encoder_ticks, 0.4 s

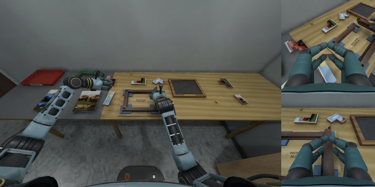R joints 4 -6 -18 108 -21 -58 107, 580 -112 93, 85 0 -53, 1 -100 1, 0, tips 19 -5 130, 19 8 130, -19 19 131, -19 -18 131. L joints 30 43 -22 94 74 -57 61, 612 218 152, 59 -57 -58, -70 -71 0, 0, tips 19 5 130, 19 -8 131, -19 -11 131, -19 9 131. Torso joints 694. Base. Head 0 48. Camera 129 9 592, 67 0 -74, 0 -100 1
2092,1984,1847,3281,1814,1390,3266,0,19,-5,130,19,8,130,-19,19,131,-19,-18,131,2384,2535,1800,3114,2889,1402,2737,0,19,5,130,19,-8,131,-19,-11,131,-19,9,131,694,0,0,2048,2049,2593

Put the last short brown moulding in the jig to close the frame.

2091,1981,1844,3284,1808,1387,3267,0,19,-3,129,19,5,128,-19,13,129,-19,-13,129,2379,2539,1805,3116,2894,1403,2734,0,19,3,130,19,-5,129,-19,-6,129,-19,4,129,694,1,-2,2048,2050,2594
